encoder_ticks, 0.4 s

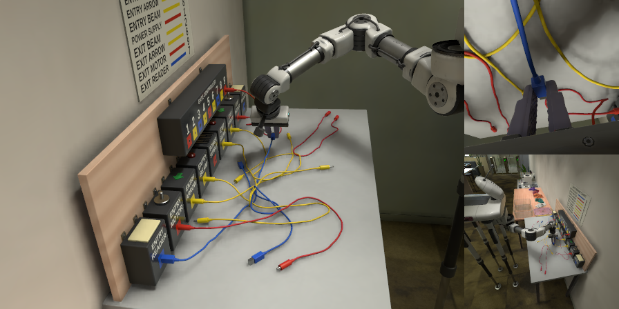R joints 59 104 -103 110 79 -98 140, 709 -162 62, 0 -52 -85, 100 0 0, 13. Torso joints 637. Base. Camera 516 1052 643, 24 -85 -47, -97 -23 -8
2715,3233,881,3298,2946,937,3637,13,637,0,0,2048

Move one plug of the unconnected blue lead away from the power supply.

2748,3203,832,3261,2911,970,3636,0,636,0,0,2048
